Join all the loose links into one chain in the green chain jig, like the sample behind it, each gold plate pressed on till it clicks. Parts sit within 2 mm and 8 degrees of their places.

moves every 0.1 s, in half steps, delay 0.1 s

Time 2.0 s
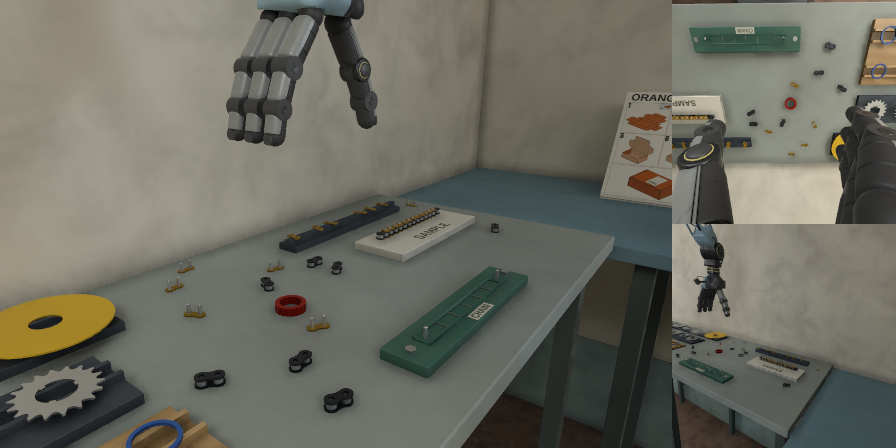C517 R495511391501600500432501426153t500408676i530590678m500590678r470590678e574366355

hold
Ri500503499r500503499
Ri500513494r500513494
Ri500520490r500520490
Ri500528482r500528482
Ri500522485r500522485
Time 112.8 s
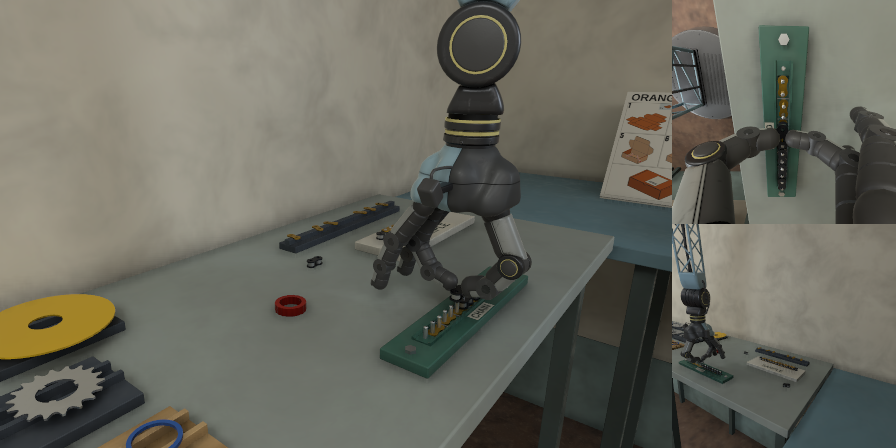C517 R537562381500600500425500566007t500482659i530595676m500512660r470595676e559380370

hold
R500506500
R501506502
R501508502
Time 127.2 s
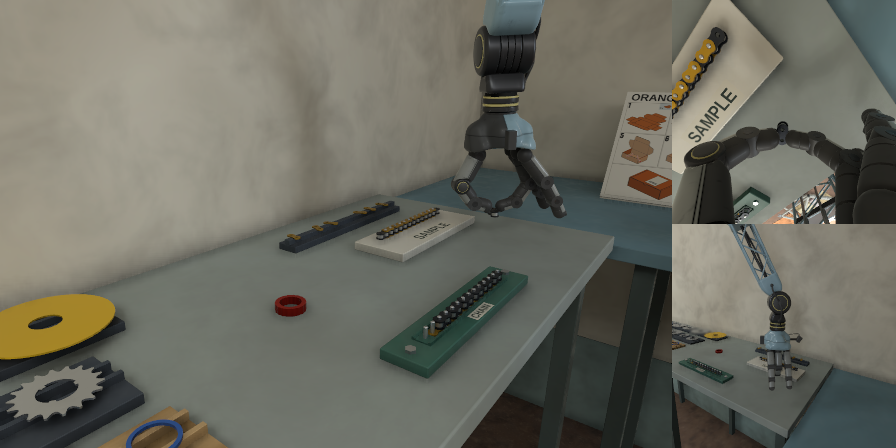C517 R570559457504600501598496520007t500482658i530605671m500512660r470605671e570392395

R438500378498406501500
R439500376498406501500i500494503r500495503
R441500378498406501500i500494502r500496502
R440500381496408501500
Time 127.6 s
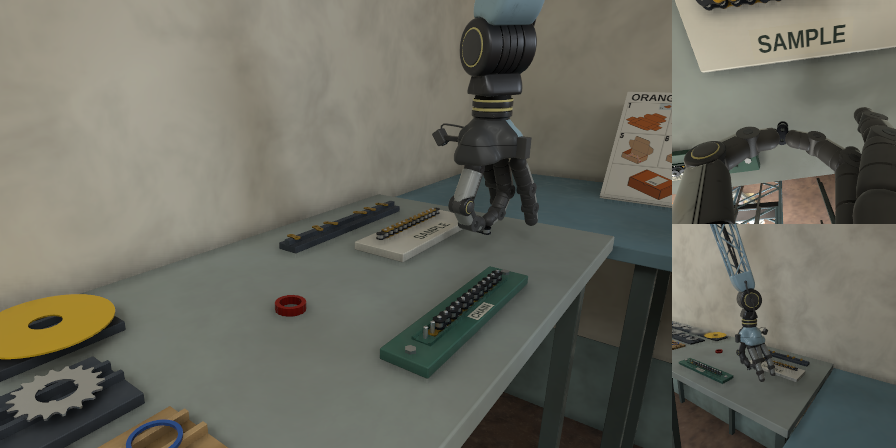C517 R558559431502600503563496577007t500482658i530597675m500512660r470599675e571384386

R439500379496408501500
R439500379497408500500
R441500378497408500500r500499500
R441500378497408500500
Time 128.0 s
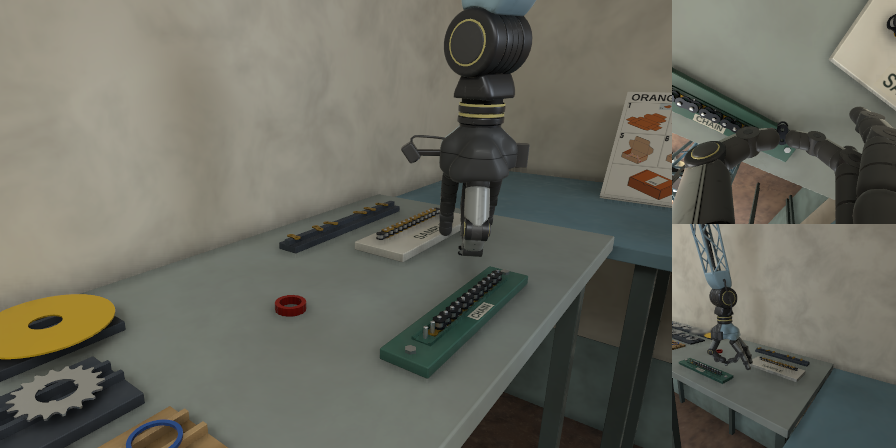C517 R545559406501600503501497600007t500482658i530594676m500512660r470597676e567380377

R439500379496408501500
R443498387497412500500r500498501
R449500397497420500500
R457500414497434500500
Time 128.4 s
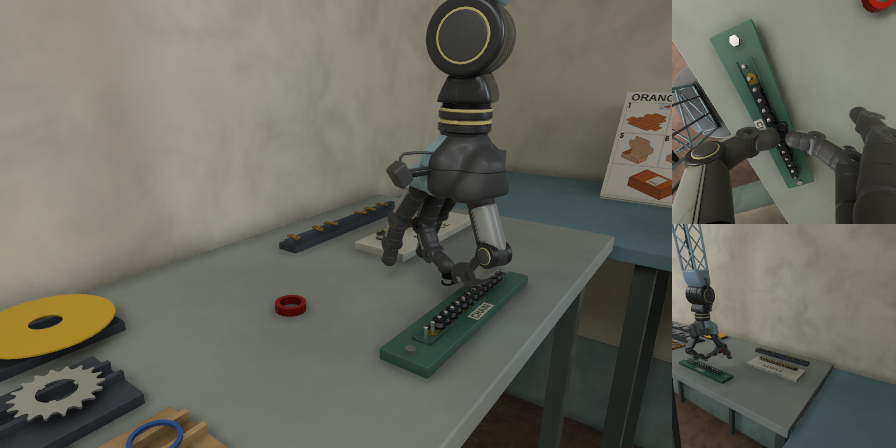C517 R534559383500600501442499581007t500482658i530594676m500512660r470595676e559378366

R467502431497450500500e483502480
R480508457497470500500
R491514479497484500500
R496512495
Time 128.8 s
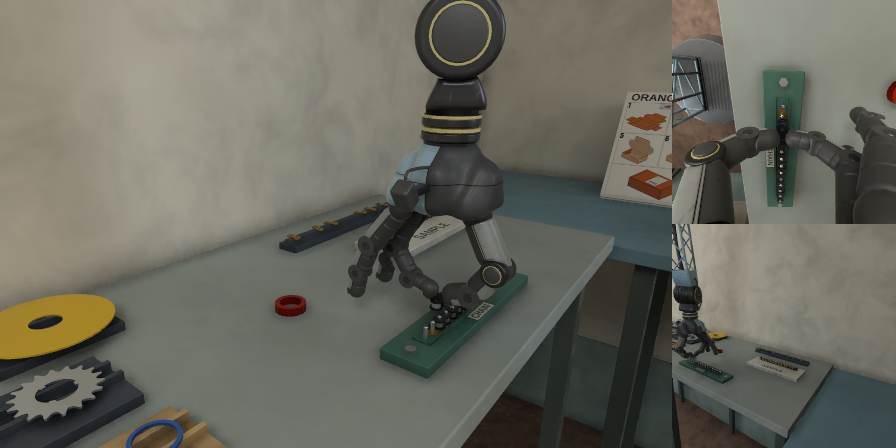C517 R529561372500600500422500563007t500482658i530594676m500512660r470594677e556379363

hold
R500500500
hold
R499500498
R494500492
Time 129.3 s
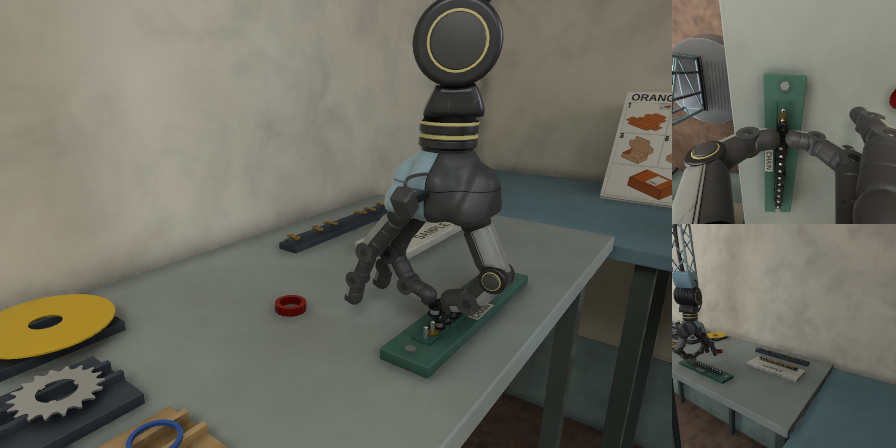C517 R529561372500600500422500563007t500482658i530594676m500512660r470594677e555380364

R489502486500502500500
R485504481
R486504483500502500500
R493504488
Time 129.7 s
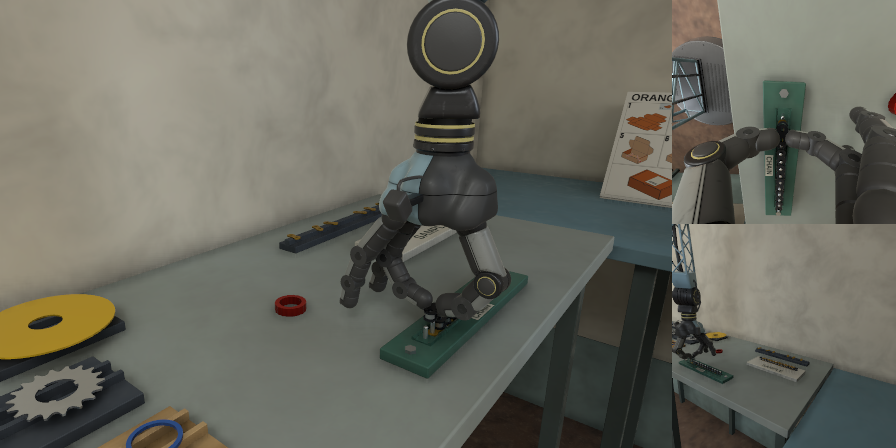C517 R526562369500600500423500564007t500482658i530594676m500512660r470594677e552380362

R498506494
R500506500
R501506502
R501508502
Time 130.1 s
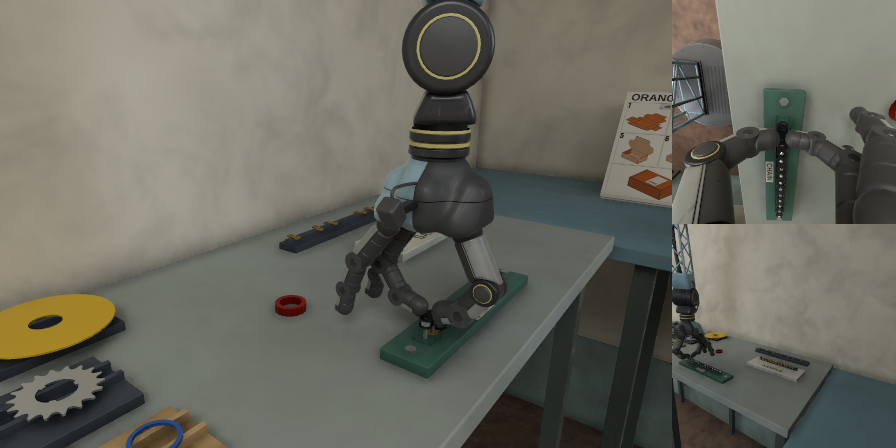C517 R526563368500600500423500564007t500482658i530594676m500512660r470594677e551381361

R500508500
hold
R500502500
hold
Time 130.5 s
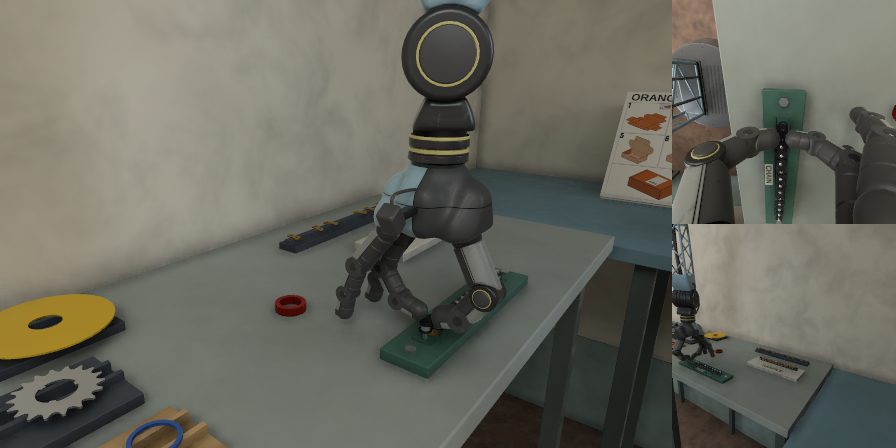C517 R526564368500600500423500564007t500482658i530594676m500512660r470594677e550382362

R500500500
R500500500503500500500t500504498m500494497
R502508499507498505500t500501499m500498499
R502516499509496511500t500499500m500501500
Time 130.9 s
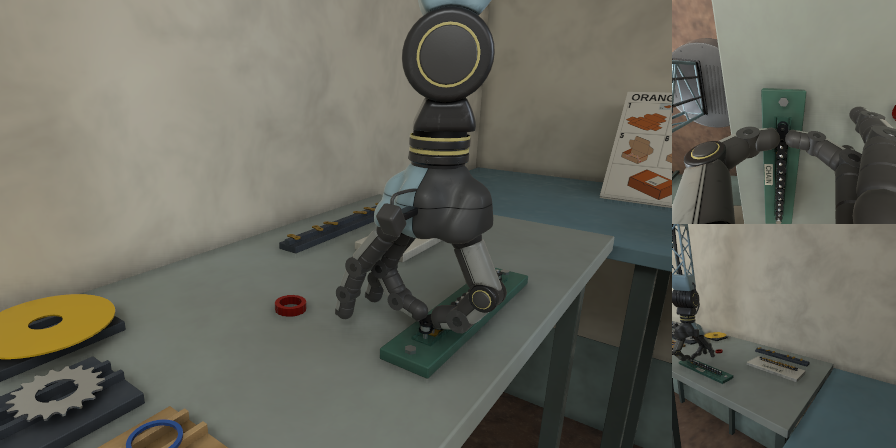C517 R526564369500600501423499564007t500482658i530594676m500512660r470594677e548382359

R502512499508498509500
Rt500498500m500501500
R500500500t500497500i500509496m500504500r500509496
Rt500494500i500519490m500508500r500517491
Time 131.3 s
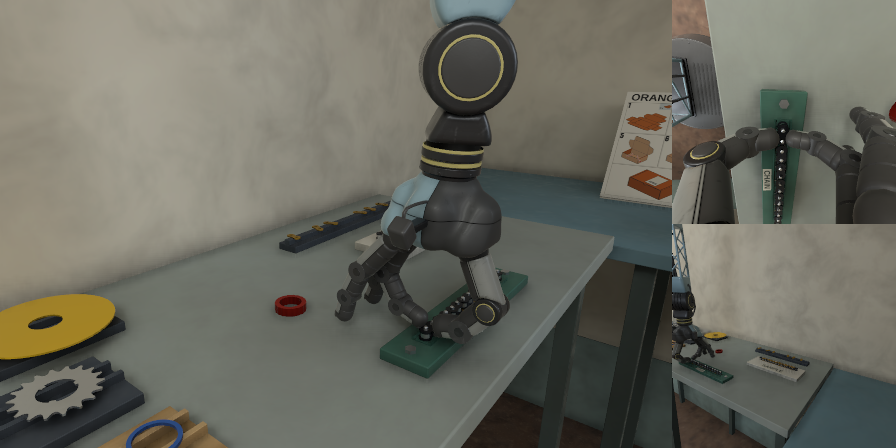C517 R526566368495600505422493563009t500481658i530594676m500513660r470595677e544383355

R500500500t500494500i500518490m500508500r500518489
R500494500t500497500i500516490r500515490
R501478502i500513491r500513490
R498464507500496500500i500510492r500511491
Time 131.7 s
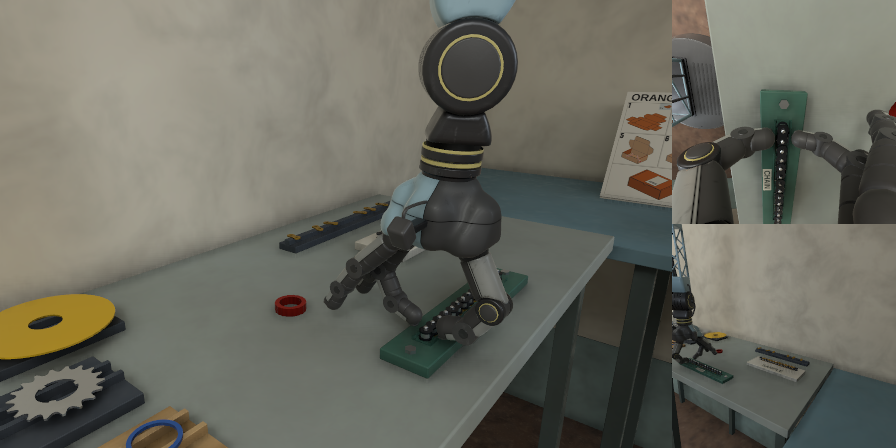C517 R526566368495600505422493563022t500476658i530615665m500521660r470614665e546382354

R484464531500484500500i500507494r500508493
R470474558499470498500t500502500m500499500r500505496e546492556
R457488580497460497500t500501500e537508570
R453496588497454497500t500503499i500503497m500496498r500499501e532520580
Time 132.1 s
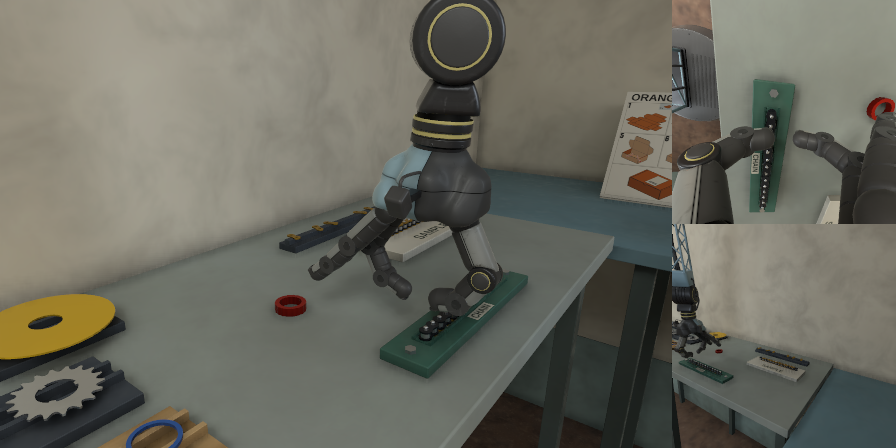C517 R522559376495600504414494551021t500477658i530621661m500521660r470625657e555379363

R450500593499450498500t500502500i500504496m500497500r500499500e533528587
R446498601500448500500t500501499m500498499
R443500607500446500500t500499500m500500501r500502499
R441500608499442498500t500502500m500499500
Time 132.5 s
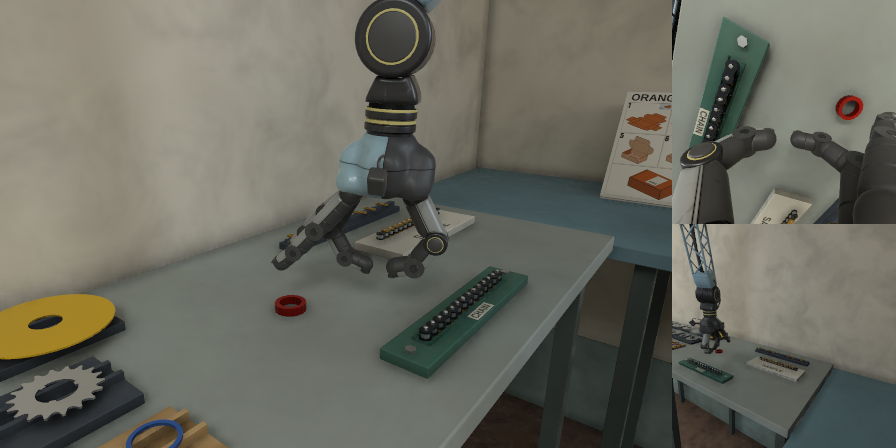C517 R511559396496600501401496517016t500479658i530620661m500518660r470623658e561387382

R441500611500442497500t500501500i500504496m500498499r500500501
R440500612502442499500t500501500i500505496m500499500r500500501
R440500609502442499500
R440500609502442499500t500502499i500504497m500497499r500499501
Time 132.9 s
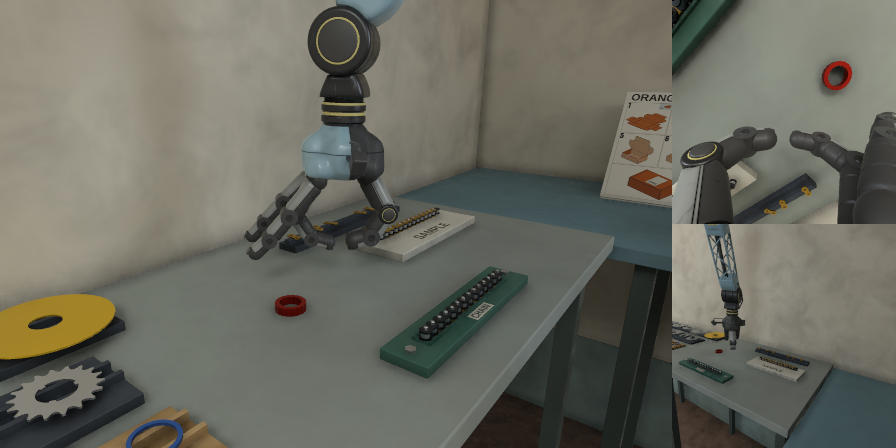C517 R498559418498600499403498475015t500479658i530621661m500517660r470625657e566399399

R441500608503442500500t500502500i500503497m500500501r500500499
R448500600503448500500t500501500m500501500r500501499
R455500587503454500500m500501501
R462500570503462500500r500504496
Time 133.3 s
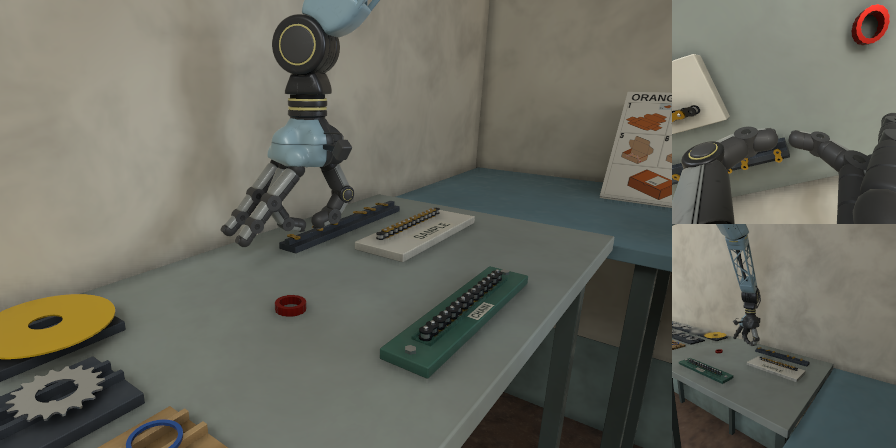C517 R487559440500600499421499439013t500480658i530624658m500517660r470622659e567414411

R470504551503472500500r500503497
R483512530503484500500
R493516511r500503497
hold
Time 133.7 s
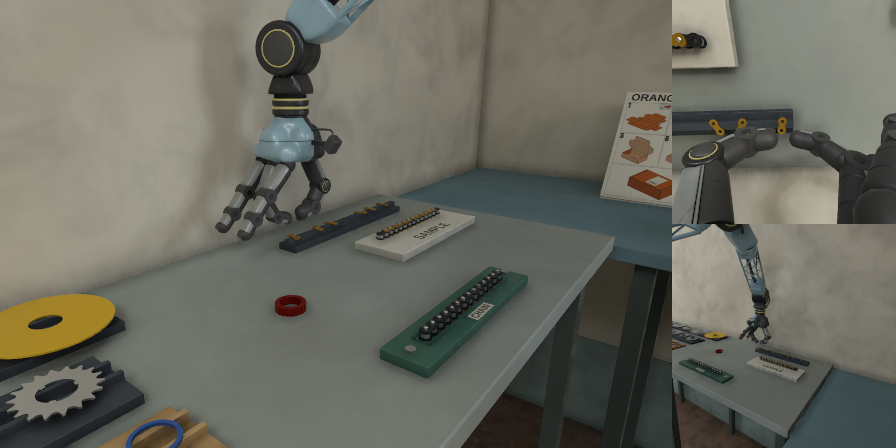C517 R481561449500600499433500426013t500480658i530624657m500517660r470622659e565421415

R500502500
hold
hold
R500514500500506500500
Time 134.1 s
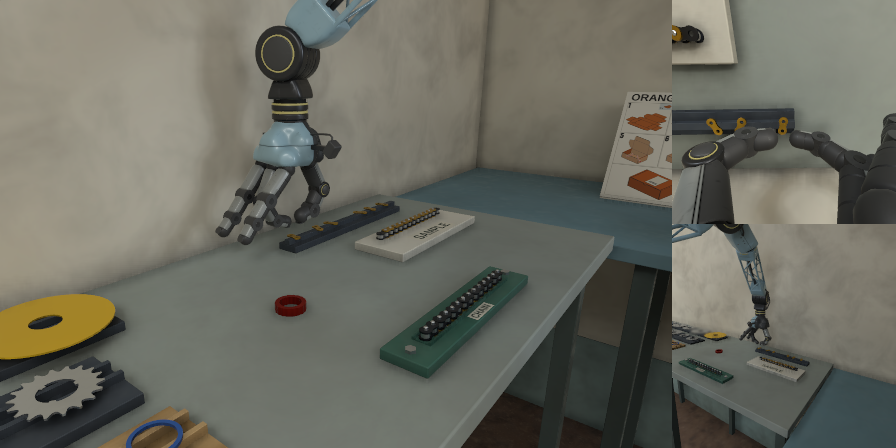C517 R481561449500600500433500426013t500480658i530624657m500517660r470622659e565421415

R502526499500512500500
R502530499
R500522500t500502500m500498500r500503498
R500514500t500505500m500495500
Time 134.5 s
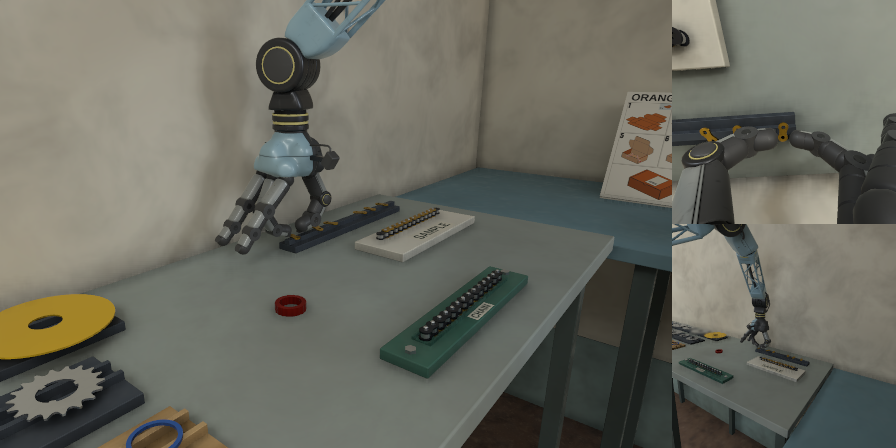C517 R481566449500600500429500430013t500481658i530624657m500516660r470623659e563423415

R500508500m500495500
Rt500504500m500495500
Rt500501500m500498500
Rt500500499i500499501m500497498r500499501
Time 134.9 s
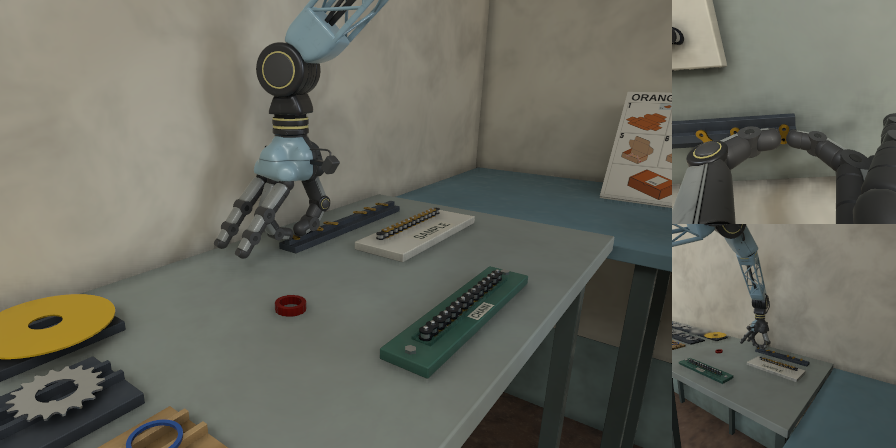C517 R481567449500600500429500430006t500484658i530624657m500513661r470624657e563424415

Rt500502498i500493506m500495497r500493506
hold
Ri500492506m500495498r500492506
R500498500t500503499i500492506r500492506
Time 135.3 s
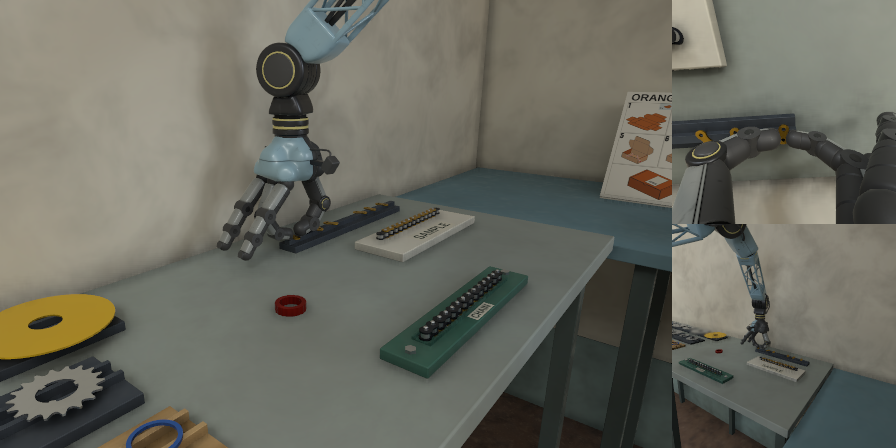C517 R481567449500600500429500430006t500484658i530618663m500513660r470618663e563424415

R502482499i500492506r500492506
R503466495500504500500i500492505r500492505
R520458471500518500500i500492505r500492505e517452483
R538464443500532500500i500493505r500492505
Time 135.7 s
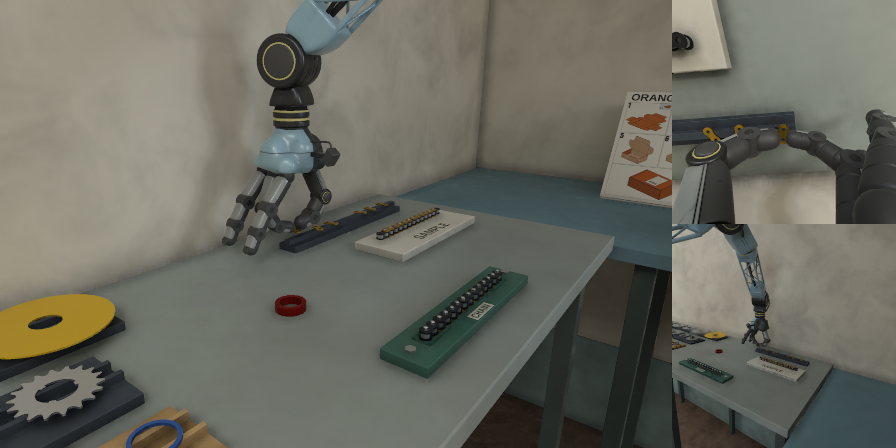C517 R483562447500600500425500434006t500484658i530608669m500512660r470608669e565419413

R553478417500546500500i500492504r500492504
R565490402500554500500
R570500396499558498500i500498501r500496502
R571500397497558500500i500499500
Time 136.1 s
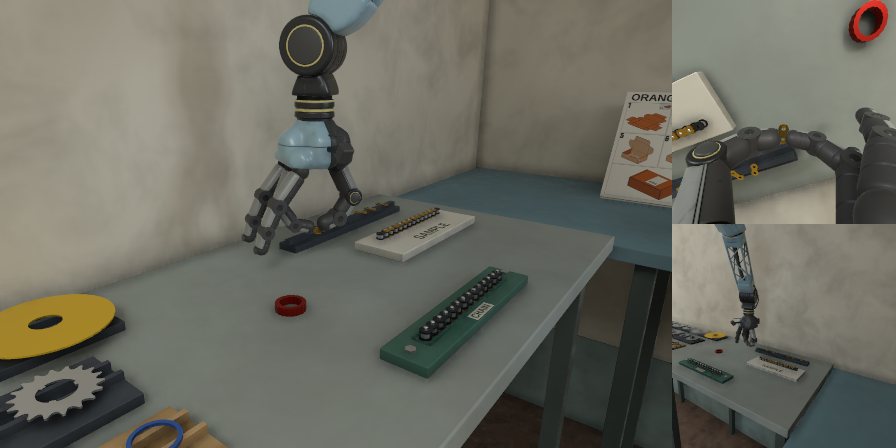C517 R496559428500600501406500465006t500484658i530600673m500512660r470600673e566402402

R570500396497558500500
R570500396499558498500
R570500396499558498500
R570500396499558498500
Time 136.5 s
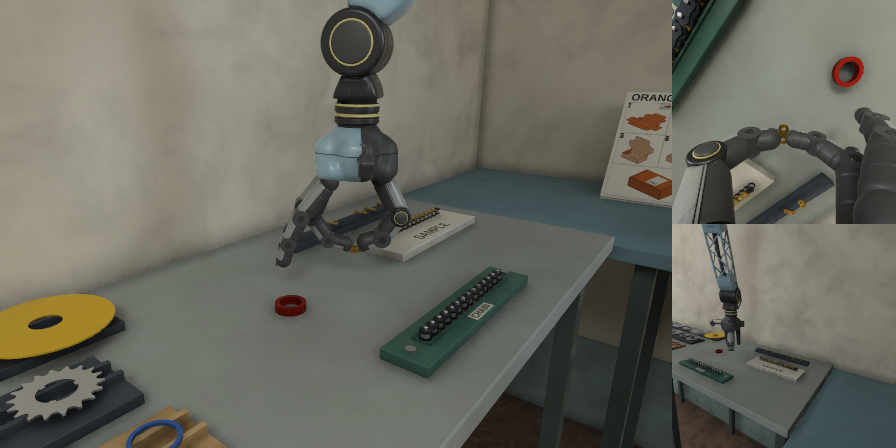C517 R510559407499600501400499506006t500484658i530600673m500512660r470600674e563389387

R571500397499558498500
R569500399499556498500
R563500407497552500500
R556500417497546500500
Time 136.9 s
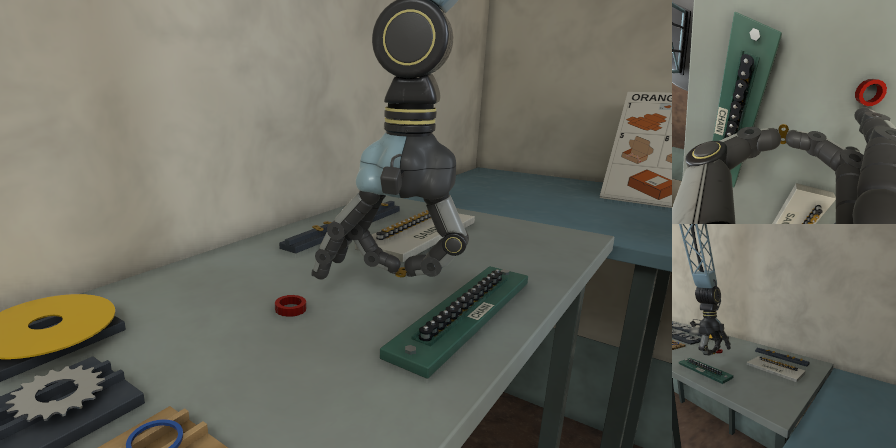C517 R523559389499600501409499541006t500484658i530600673m500512660r470600674e560382374

R545502435499538498500
R533508452499528498500
R518516472499514498500
R510520490
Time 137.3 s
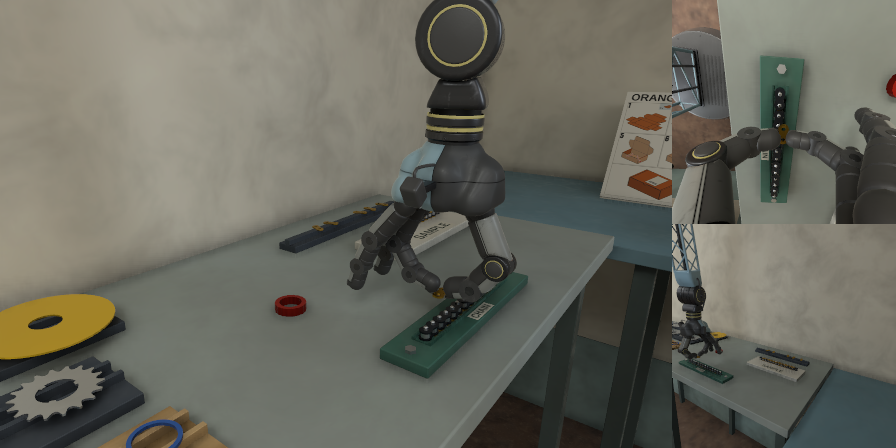C517 R532561376499600500422499563006t500484658i530600673m500512660r470600674e556379364

R502514499499500498500
hold
hold
hold
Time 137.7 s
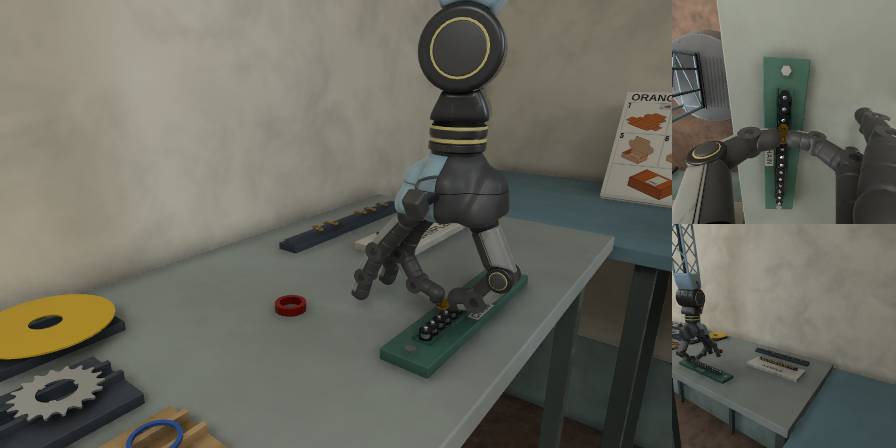C517 R532563376500600500422500563006t500484658i530600673m500512660r470600674e554380365

R492502491
R485504481498502501500
R481506477
R483506480
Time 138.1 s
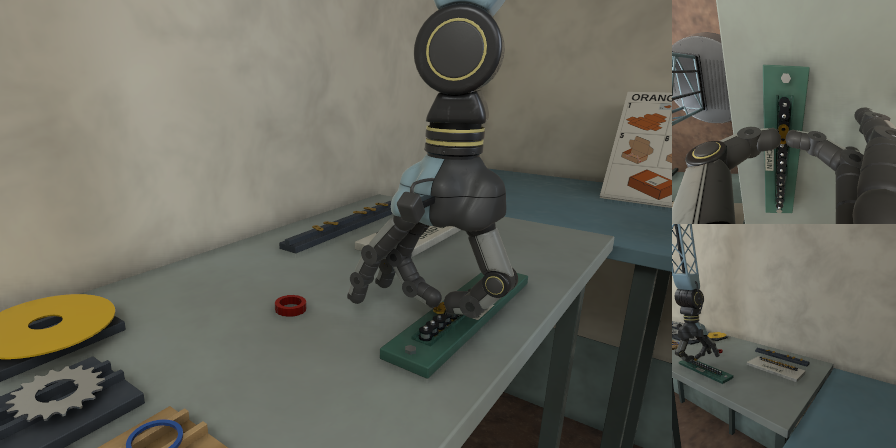C517 R530563373500600499423500564006t500484658i530600673m500512660r470600674e552381364

R490506488
R496506495
R500506500
R501504502
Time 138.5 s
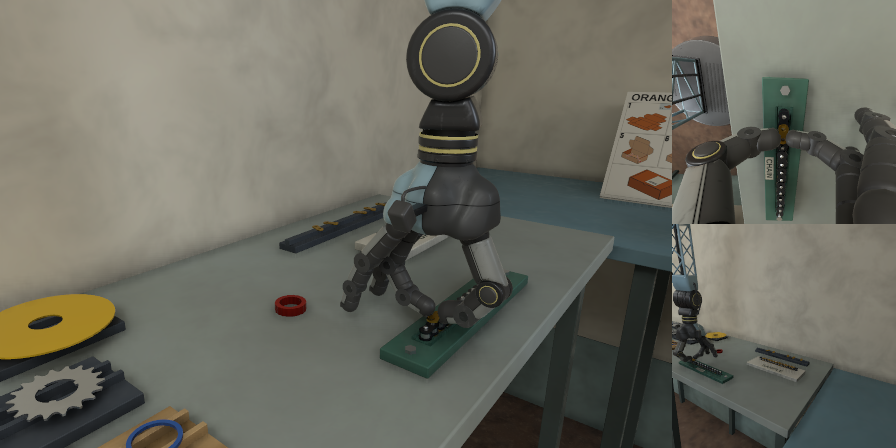C517 R529565371500600499423500564006t500484658i530600673m500512660r470600674e550382363

R500504500
R500506500500502500500
hold
hold
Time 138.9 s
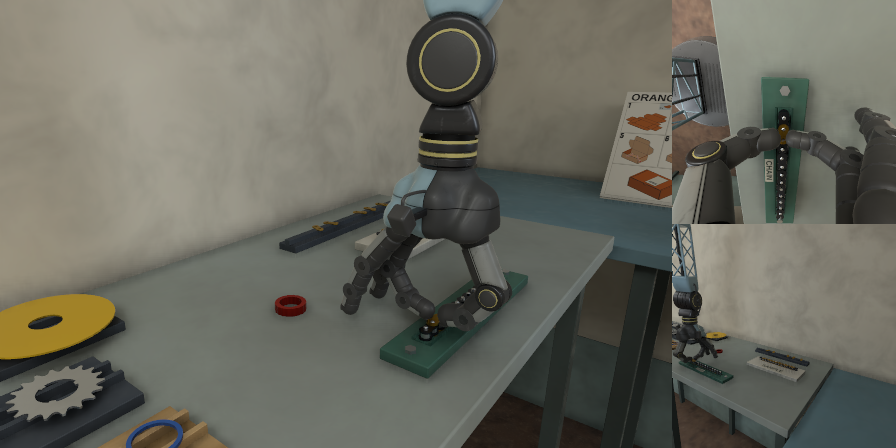C517 R529565371500600499424500564006t500484658i530600673m500512660r470600674e549383363

hold
Rt500502499m500496498
R500500500t500501500m500499500
Rt500499500m500501500
hold
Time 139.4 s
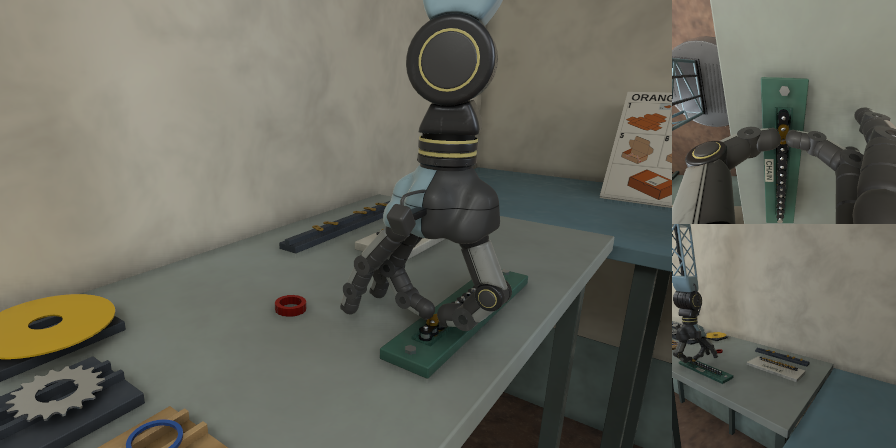C517 R529565371500600499424500564007t500483658i530600673m500513660r470600674e550383363

Rt500498500m500502500
Rt500496500i500509495m500504500r500509495
R500498500t500494500i500514492m500507500r500515491
R500494500t500496500i500515491r500519488
R500478500i500513491r500515490
R498462510500496500500i500511492r500510492
